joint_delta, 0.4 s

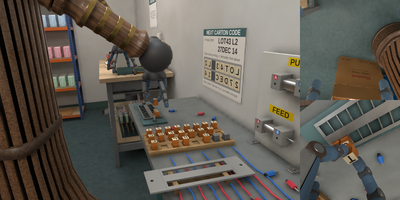R joints -11 54 -82 88 54 -96 68, 431 281 920, -1 -2 -100, 90 45 -2, 15, tips 0 -17 179, 116 0 177, 1 18 178, -116 0 177. L joints 107 119 -142 115 106 -34 143, 211 744 1022, 0 0 -100, 93 -38 0, 195, tips 0 110 179, 110 0 179, 0 -110 179, -110 0 179. Torso joints 475. Base. Camera 413 -862 1271, -1 96 -30, 100 -1 -5

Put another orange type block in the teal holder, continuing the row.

R477475503459468536527485t500512494i500500500m498483491r500500500 L500500500501500500500500 B500500500
